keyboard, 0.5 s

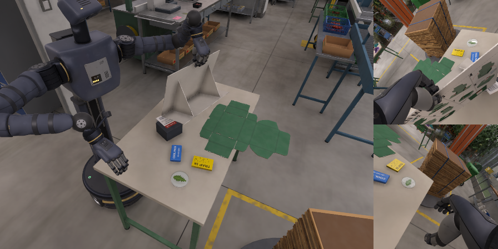R -259 725 538, 0 100 0, 88 0 -47, 65, tips 15 6 124, 21 87 125, 4 87 126, -13 88 122, -28 89 109. L 73 526 1058, -16 97 18, -66 -24 71, 0, tips 15 -39 124, 21 -52 126, 4 -51 125, -12 -50 122, -28 -53 109. Base. Camera 1721, 3 68 74, 100 -4 0

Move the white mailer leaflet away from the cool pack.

B -18 3 -17.9
